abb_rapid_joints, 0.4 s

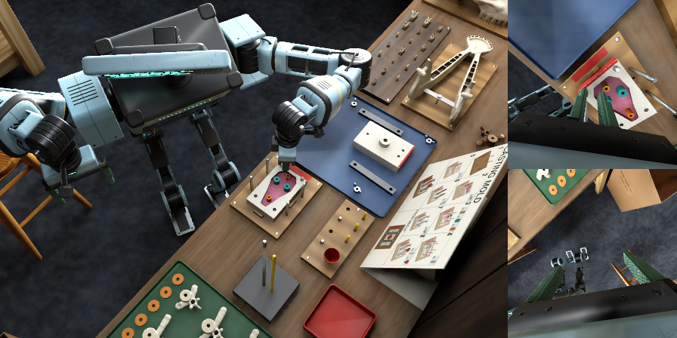R joints 30 131 36 109 138 -98 38, 380 -323 279, 0 0 -100, 0 -100 0, 110. L joints 133 49 -81 121 103 -100 133, 435 200 87, 0 0 -100, 86 -52 1, 21. Torso joints 280. Base. Camera 1021 -187 1201, -47 22 -85, 45 89 -1
T_ROB_R: MoveAbsJ [29.9,131.1,35.6,109.0,138.1,-97.6,37.8], vmax, fine, tool0;
T_ROB_R: g_MoveTo 110.0;
T_ROB_L: MoveAbsJ [133.5,48.7,-81.4,121.2,102.6,-99.5,132.9], vmax, fine, tool0;
T_ROB_L: g_MoveTo 20.5;
Set_torso [280.0];
Set_base [0.0,0.0,0.0];

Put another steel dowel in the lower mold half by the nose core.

T_ROB_R: MoveAbsJ [29.8,131.1,35.6,109.0,138.0,-97.5,37.8], vmax, fine, tool0;
T_ROB_L: MoveAbsJ [135.0,44.9,-80.5,102.8,100.9,-104.2,118.7], vmax, fine, tool0;
T_ROB_L: g_MoveTo 21.6;
Set_base [0.0,0.1,0.0];
